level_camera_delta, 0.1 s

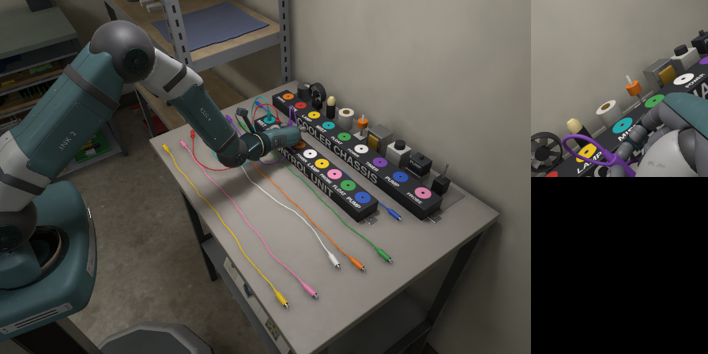R 24 624 861, 17 33 93, 98 3 -20, 0, tips 17 36 106, 18 57 108, 7 46 62. Base. Camera 1537, -5 69 72, 100 8 0

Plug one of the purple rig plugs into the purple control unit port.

R500506499500500500499t501510495i502490494m500500500 B500500500
